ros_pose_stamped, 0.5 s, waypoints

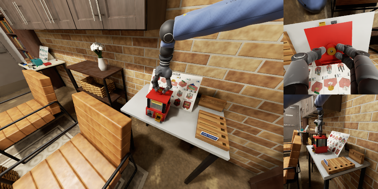R 700 -112 209, 2 2 -100, 61 79 2, 31, tips 0 -27 177, 15 26 178, -15 26 178. Base. Head 4 37. Camera 130 -23 587, 80 7 -60, 7 -100 -2
pose: {position: {x: 0.7001, y: -0.1117, z: 0.2086}, orientation: {x: 0.324, y: 0.946, z: 0.012, w: 0.004}}
gripper: {position: 0.0306}
thumb: {thumb_x: 0.0000, thumb_y: -0.0271, thumb_z: 0.1767}
index: {index_x: 0.0152, index_y: 0.0262, index_z: 0.1778}
middle: {middle_x: -0.0152, middle_y: 0.0258, middle_z: 0.1779}
base: {forward: 0.0000, left: 0.0000, turn_left: 0.000}
head: {pan: 0.070, tilt: 0.648}

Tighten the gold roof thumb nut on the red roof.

pose: {position: {x: 0.7020, y: -0.1126, z: 0.2092}, orientation: {x: -0.142, y: 0.990, z: 0.016, w: -0.004}}
gripper: {position: 0.0310}
thumb: {thumb_x: 0.0000, thumb_y: -0.0269, thumb_z: 0.1767}
index: {index_x: 0.0152, index_y: 0.0262, index_z: 0.1777}
middle: {middle_x: -0.0152, middle_y: 0.0263, middle_z: 0.1779}
